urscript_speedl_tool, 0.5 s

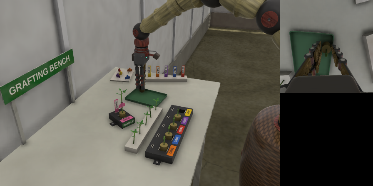R 2 619 1240, 0 100 0, 37 0 93, 29. Base. Camera 669, -1 48 88, 100 1 0

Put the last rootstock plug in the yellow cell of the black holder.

speedl(in_tool([-0.013, -0.009, -0.040, 0.00, 0.00, 0.00]), a=5)
rq_move(210)
set_base([0.000, 0.000, 0.000])
